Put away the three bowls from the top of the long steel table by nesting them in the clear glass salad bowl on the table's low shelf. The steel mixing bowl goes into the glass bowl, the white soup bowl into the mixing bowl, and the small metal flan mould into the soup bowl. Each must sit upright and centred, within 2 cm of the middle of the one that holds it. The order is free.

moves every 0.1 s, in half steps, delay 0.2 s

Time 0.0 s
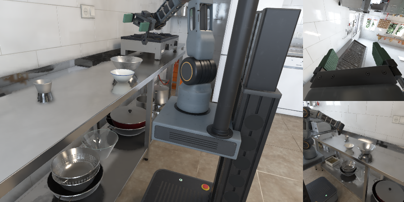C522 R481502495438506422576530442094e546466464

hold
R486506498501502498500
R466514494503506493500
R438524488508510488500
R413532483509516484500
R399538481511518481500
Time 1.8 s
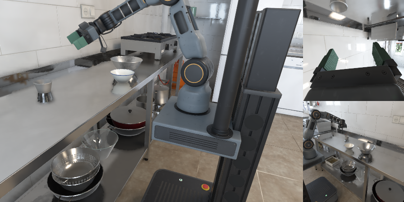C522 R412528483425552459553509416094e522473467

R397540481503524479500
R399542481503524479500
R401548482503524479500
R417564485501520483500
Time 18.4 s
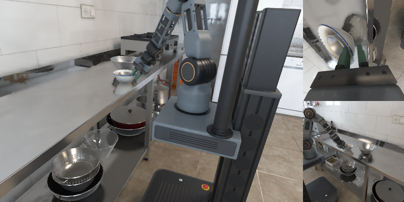C522 R483574526447582522575558468022e539468470

hold
hold
hold
R499494502
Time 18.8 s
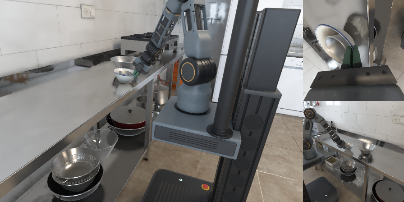C522 R483574527447582522575557468002e538468471

R499472502
R498446504
R498416510
R498396519
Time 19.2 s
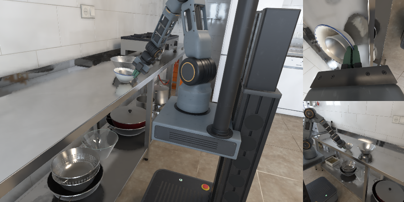C522 R482573527447582522576557468002e539468469

R500394535
R498408554
R495444581
R494478602
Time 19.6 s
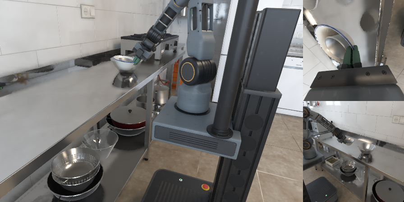C522 R483554530448582522576557468002e546465460

R494500613
R495502616
R495502616
R493502615
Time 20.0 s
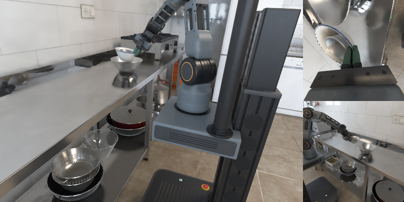C522 R482547550448583521576556468002e541468471

R494502613
R494502607
R496500583
R496500557
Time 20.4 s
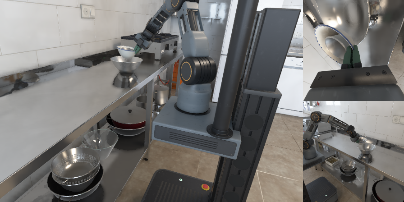C522 R481547573448583521576556468002e536477489

R498498530
R498498514
hold
hold
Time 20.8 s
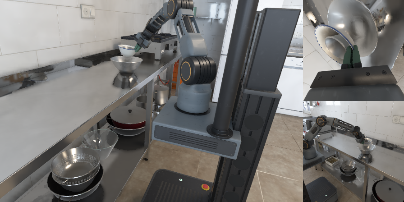C522 R481547587448582522576557468002e534484499

hold
R496518500499500497500
R492542503496500489500
R487570505492500483500
R485580504491500481500
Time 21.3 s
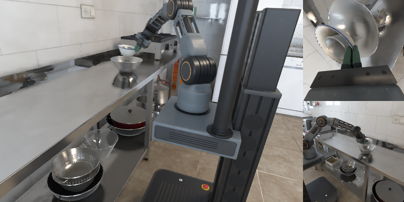C522 R480548587448583522576556468002e533485500

R488576503494500484500
R493560501497500488500
R497542501
R498532499499500497514
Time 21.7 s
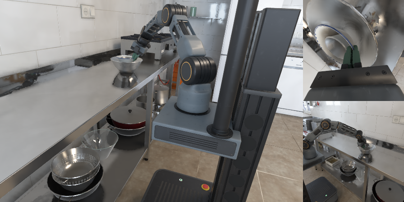C522 R477564588460590516583543465002e528493506

R500520500
R500508500500500500500
hold
hold
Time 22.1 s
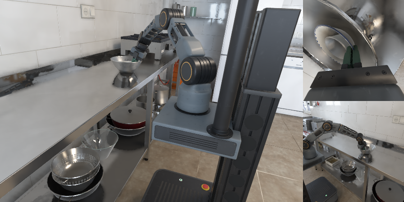C522 R477571588463592515584540465004e526496508

hold
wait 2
R506484496
R514464493501500503500
R524440491504500506500
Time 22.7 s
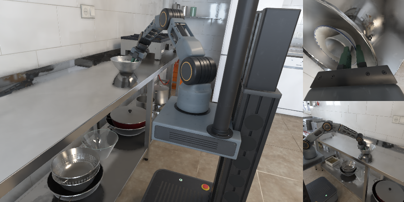C522 R477572588463592515584540464016e526497508

R530428487505502509510
R537438477505508513500
R537460466506516516500
R533486460506522516500
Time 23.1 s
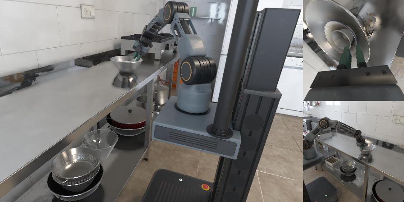C522 R482559586459589519582545465016e530489503

R528502462507524514500
R521510472506518511500
R514508482504512506500
R509504491501506503500
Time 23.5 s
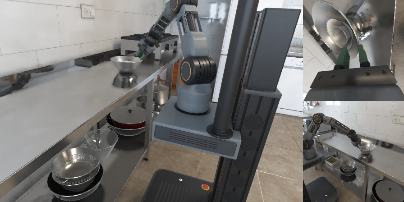C522 R489557578453583530570556456026e536479493

R502502495
R501502498500502500500
hold
hold
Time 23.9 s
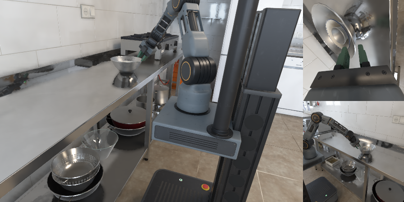C522 R490558576452582533567558454026e538477490

R493516506
R485532509
R479540513
R478538514
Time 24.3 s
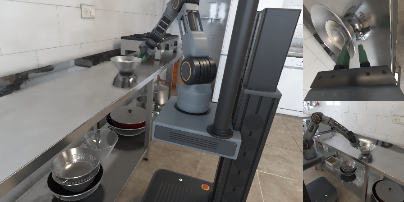C522 R489560577452582533567558453026e537477491

R481534513
R484530512
R490518507
R495508502
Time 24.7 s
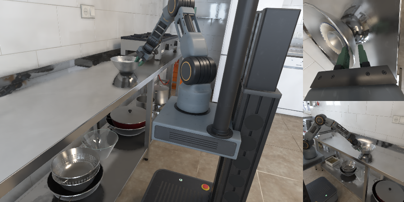C522 R485567580453582533567558453026e534482496

R497500501
hold
hold
hold
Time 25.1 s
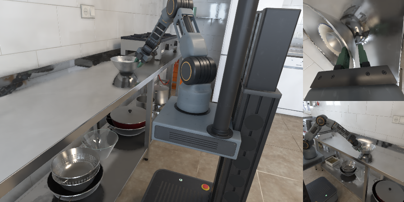C522 R484569581452582533567558453026e533483498

R497500501500500500474
R497502503
R497502503
hold
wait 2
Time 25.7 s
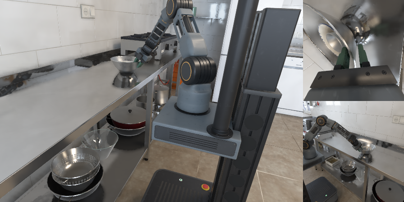C522 R483569581452582533567558453026e533484498

hold
R500494500
R503476499
R509456495503500503500
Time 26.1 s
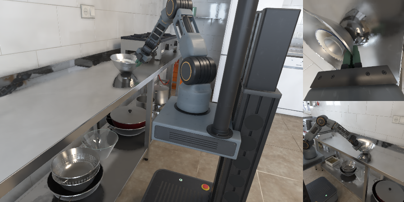C522 R483570581453582532567557453003e533484498

R533446484504504506500
R562450469504508506500
R586470459506510507500
R596492455504512506500
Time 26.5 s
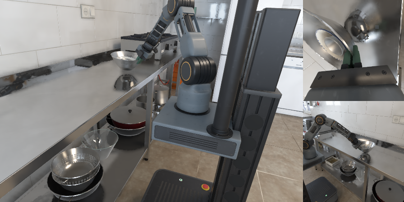C522 R486564579453582533567557453002e535480494

R601510455504512506500
R600512457504512506500
R601512455503510503500
R603510456503510503500
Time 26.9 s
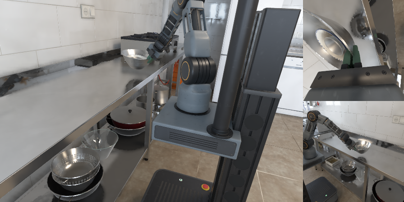C522 R505561570454580539561560449002e544473484

R603510456503508503500
R603508456503506503500
R602508453503504503500
R600510452503504503500
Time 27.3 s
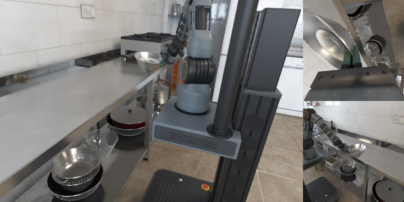C522 R525564561455579543557562446002e551469477

R595512454
R585512457
R566510466
R544508476
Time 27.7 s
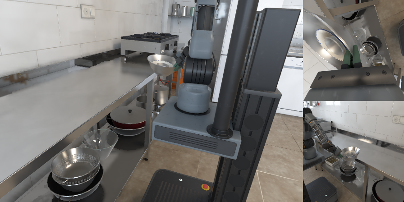C522 R546567551456578544555563445002e556468472

R520504489501500503500
hold
hold
hold
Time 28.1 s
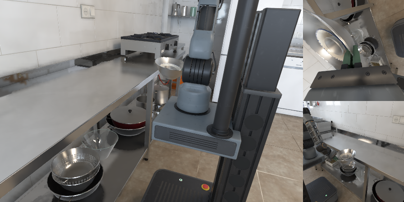C522 R555569546456578544555562445002e559467470

R500496500505500504500
R500498500
R501504498e501508498
R501514498e499518497
